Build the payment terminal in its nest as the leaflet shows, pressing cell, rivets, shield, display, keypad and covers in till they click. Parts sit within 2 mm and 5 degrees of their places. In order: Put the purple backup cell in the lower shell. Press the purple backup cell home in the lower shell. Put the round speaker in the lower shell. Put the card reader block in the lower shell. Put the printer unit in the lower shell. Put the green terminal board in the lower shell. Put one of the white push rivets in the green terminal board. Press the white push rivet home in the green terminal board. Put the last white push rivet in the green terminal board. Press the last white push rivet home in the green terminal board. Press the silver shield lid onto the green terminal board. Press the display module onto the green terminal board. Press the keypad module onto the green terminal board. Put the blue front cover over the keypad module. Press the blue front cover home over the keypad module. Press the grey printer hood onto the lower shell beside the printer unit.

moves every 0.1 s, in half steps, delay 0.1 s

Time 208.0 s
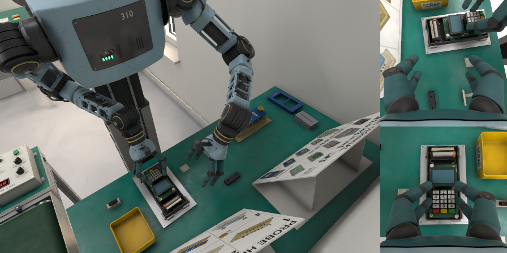C547 R460670351534582455420500440040t519472631i519528631m481531631r481469631e374615411 L499661351452584474453500588093t519555631i519446631m481445631r481554631e536608440

R499514502r500535487
R497514501
R497516501m500464487r500536487
R497520501
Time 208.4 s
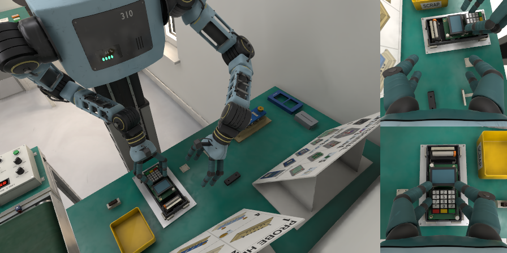C547 R460671351534582454420500440040t519472631i519528631m481531631r481469631e374615411 L499661351452584474453500588093t519555631i519446631m481445631r481554631e536608440

Rm500463487r500536486
Rm500463486r500537486
Rm500462486
Rr500537486
Rm500461485r500538485
hold
R497514501m500460485
R497506501r500539485
R497498501t500493500i500507500m500466488r500533488
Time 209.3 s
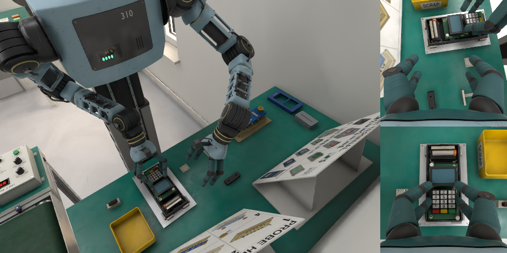C547 R460672351534582454420500440040t519472631i519528631m481531631r481470631e374615411 L499661351452584474453500588093t519555631i519446631m481445631r481554631e535608440

R497496501t500481500i500519500m500477494r500522494
Rm500480496r500519496
Rm500483497r500516497
Rm500486498r500513498
